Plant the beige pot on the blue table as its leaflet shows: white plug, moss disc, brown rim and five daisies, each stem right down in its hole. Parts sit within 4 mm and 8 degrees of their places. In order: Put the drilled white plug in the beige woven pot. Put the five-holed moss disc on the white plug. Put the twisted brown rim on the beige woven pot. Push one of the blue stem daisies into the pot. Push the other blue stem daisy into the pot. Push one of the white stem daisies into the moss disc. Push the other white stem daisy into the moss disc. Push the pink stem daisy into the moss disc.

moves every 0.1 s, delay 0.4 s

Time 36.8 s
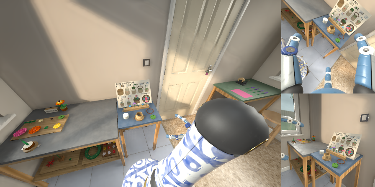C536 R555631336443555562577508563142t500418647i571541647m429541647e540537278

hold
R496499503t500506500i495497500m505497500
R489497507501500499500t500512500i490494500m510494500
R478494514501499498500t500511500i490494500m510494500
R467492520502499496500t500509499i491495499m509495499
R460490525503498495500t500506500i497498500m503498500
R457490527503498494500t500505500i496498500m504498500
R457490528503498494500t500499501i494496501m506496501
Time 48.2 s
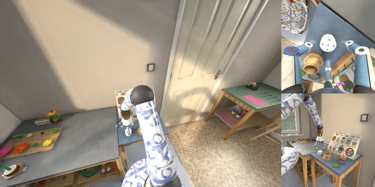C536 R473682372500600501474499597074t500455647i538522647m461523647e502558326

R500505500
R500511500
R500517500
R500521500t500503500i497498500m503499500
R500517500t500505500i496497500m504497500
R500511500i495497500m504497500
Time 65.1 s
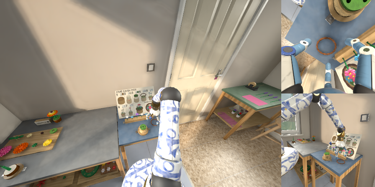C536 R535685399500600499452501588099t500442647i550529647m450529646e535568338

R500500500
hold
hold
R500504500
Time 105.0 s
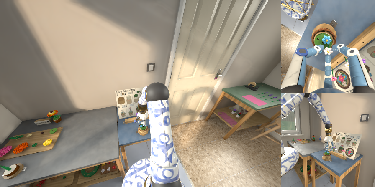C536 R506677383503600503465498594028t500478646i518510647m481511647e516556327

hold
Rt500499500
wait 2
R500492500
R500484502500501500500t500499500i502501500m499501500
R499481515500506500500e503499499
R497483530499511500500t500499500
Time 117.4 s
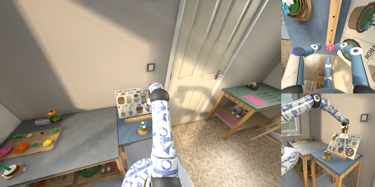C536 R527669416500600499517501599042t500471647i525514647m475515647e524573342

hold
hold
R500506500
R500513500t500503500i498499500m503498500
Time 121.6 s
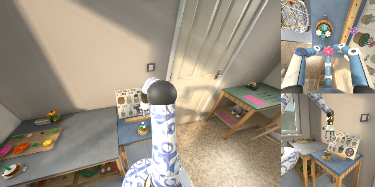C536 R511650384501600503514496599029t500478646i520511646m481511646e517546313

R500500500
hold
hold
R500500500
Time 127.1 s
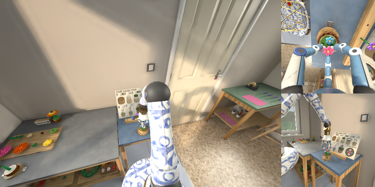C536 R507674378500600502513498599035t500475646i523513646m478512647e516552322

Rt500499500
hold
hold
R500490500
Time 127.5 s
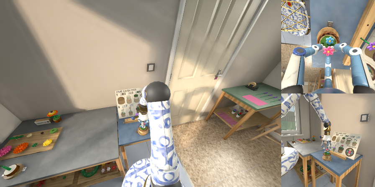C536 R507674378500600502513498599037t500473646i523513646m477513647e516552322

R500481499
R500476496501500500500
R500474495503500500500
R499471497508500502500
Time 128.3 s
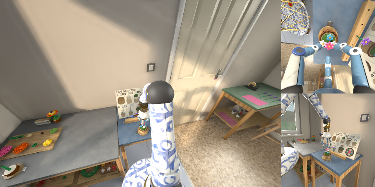C536 R507664377500600505513495599039t500473646i524513646m477513647e517547315

R499464495518500505500
R499462493518500504500
R499459490518500504500
R500457487518500505500
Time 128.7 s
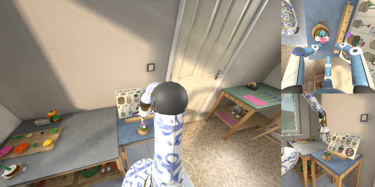C536 R506650377494596528514473595039t500473646i524513646m477513647e519539298

R501454485518499505500
R501455483516499504500
R501460482513500503500
R501471486509500502500
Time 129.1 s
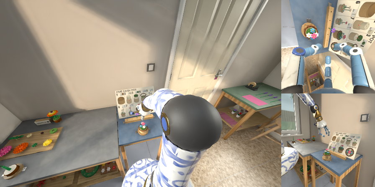C536 R505634375488584553517449584039t500473646i524513646m477513647e522535276

R500482492505500501500
R500492497
hold
hold
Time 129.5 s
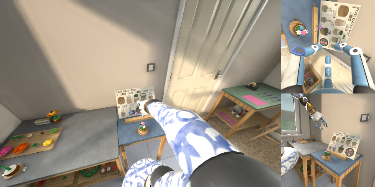C536 R505614368483568571520431570039t500473646i524513646m477513647e527538251

hold
hold
hold
hold
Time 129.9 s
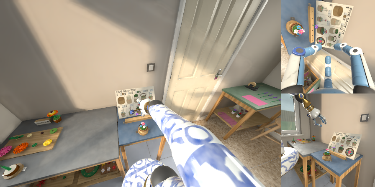C536 R505610366483564574520428567039t500473646i524513646m477513647e528539245

hold
hold
hold
hold
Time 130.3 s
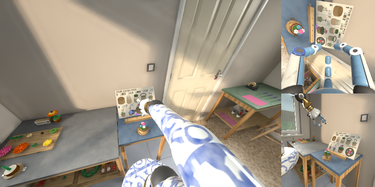C536 R505610366483564574520428567039t500473646i524513646m477513647e527539245

hold
hold
hold
hold
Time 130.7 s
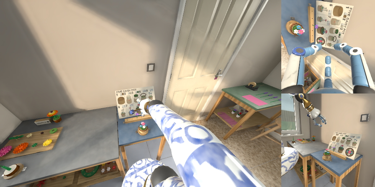C536 R505610366483565574520428567039t500473646i524513646m477513647e527539245

done
